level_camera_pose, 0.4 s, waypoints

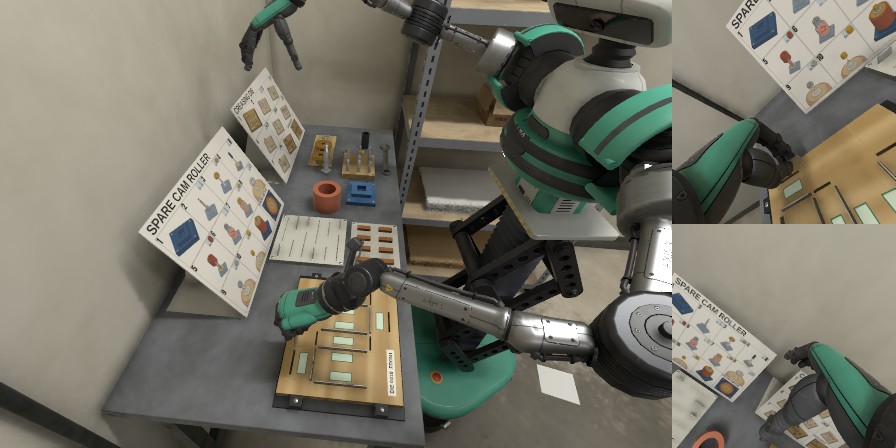R -141 224 785, 3 100 -1, -100 3 1, 96, tips 15 -12 123, 21 106 124, 4 106 125, -13 107 122, -28 104 102. L -61 575 311, -10 99 -7, 99 9 -9, 0, tips 15 -40 124, 23 -52 125, 7 -52 125, -10 -43 56, -22 -42 51. Base. Camera 657, 2 68 73, 100 -3 0
R465556446503600499400503501096t500500500i500500500m500500500r500500500l500500500 L485644328490599493599509491000t500500500i500500500m500500500r500500500l500500500 B500500500

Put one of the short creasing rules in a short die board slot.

L483649319490599492599509490000t502485494i499508497m499507497l501500501
